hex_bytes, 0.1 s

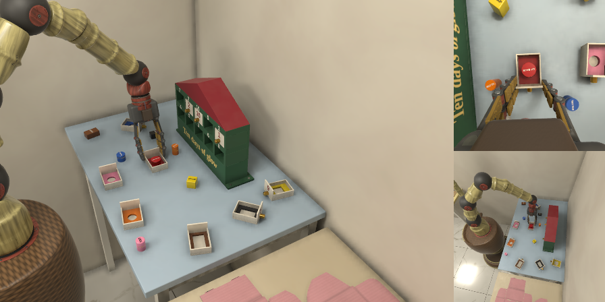R -249 850 1167, 13 97 -23, -88 0 -48, 55. Base. Camera 881, 1 59 81, 100 -1 0

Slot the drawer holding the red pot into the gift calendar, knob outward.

80B7F87E98127F57BC9B2800800800
